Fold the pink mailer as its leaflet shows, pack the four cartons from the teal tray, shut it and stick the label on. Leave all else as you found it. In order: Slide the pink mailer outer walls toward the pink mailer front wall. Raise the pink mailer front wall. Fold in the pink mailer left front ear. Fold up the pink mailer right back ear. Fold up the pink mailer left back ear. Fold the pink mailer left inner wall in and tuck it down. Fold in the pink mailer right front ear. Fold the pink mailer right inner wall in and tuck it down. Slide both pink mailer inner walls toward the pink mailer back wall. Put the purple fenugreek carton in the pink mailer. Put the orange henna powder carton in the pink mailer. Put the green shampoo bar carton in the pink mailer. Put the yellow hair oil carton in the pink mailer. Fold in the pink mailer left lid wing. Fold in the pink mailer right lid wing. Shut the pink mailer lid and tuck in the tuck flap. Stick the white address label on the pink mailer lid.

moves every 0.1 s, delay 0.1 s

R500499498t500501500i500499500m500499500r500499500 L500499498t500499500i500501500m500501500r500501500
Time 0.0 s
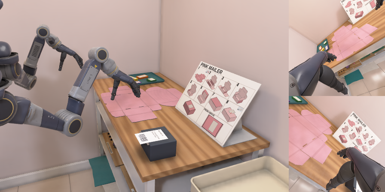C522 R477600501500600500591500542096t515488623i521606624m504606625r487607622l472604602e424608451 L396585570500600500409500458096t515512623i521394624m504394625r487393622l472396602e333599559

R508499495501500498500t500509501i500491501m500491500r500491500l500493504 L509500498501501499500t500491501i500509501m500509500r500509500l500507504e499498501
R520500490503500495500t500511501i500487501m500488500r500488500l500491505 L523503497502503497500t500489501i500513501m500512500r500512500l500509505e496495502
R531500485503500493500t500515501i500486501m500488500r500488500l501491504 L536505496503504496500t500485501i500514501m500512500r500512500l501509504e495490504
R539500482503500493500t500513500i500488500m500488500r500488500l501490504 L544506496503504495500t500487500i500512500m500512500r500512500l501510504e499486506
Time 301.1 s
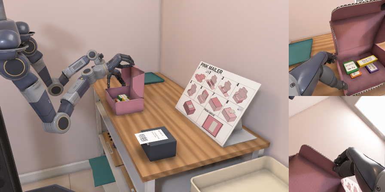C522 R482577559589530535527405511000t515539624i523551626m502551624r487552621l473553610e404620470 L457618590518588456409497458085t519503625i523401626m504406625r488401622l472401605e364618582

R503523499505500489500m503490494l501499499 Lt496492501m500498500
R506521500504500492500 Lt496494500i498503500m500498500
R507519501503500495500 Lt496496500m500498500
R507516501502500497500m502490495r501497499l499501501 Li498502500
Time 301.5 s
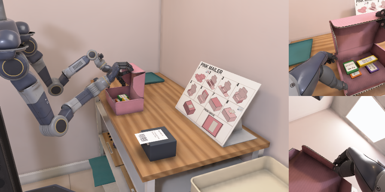C522 R482585559592508537508400503000t515539624i522551626m503551623r487551621l474551608e405621467 L457618590518588456409498458087t519504625i522401626m504404625r488401622l472401605e363618582

Lt496496501m500499500
R502502499498501504500 Lt496497501m500499500
R499493498496501510500 Li499501500
R499485498495501515500 Lt496498500
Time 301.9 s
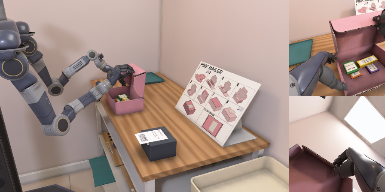C522 R482586559593509537508400504000t516539624i522551626m505551624r487551621l473552609e404621467 L457618590518588456409498458088t519505625i522402626m504403626r488401622l472401605e363618582

R501481498494500517500 Lt496495500i499502500
R501483498495500514500 Lt496493501m500501500
R500492498 Lt496494501
R500499499499500502500 Lt496495501m499500500
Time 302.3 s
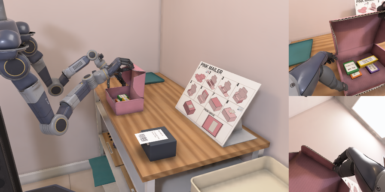C522 R482580559589530535528405511000t516539624i522551626m505551624r487551621l473552609e403621470 L457618590518588456409498458088t519505624i523402625m504403625r488401622l472401605e363618582

R501500499 Lt496496501i498501501m500499500
Lt496497500i498501500
hold
Lt496495501i498501500
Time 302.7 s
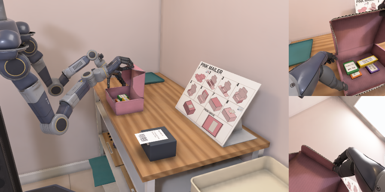C522 R482580559588531535529405512000t516539624i522551626m505551624r487551621l473552609e403621470 L457618590519588456409498458088t519505624i523402626m504402626r488401622l472401605e363618582

R501498498500500503500t502518493i498490496m500495497r500498499
R500492498498500508500t499500500i500499500m500499500r500499500 Lt496496501
R495483496495501512500t500499500i500502500m500501500r500502500l500502500
R487476493494501515500t500498500i500503500m500503500r500503500l500503500 Lt496494501i498502500m500501500
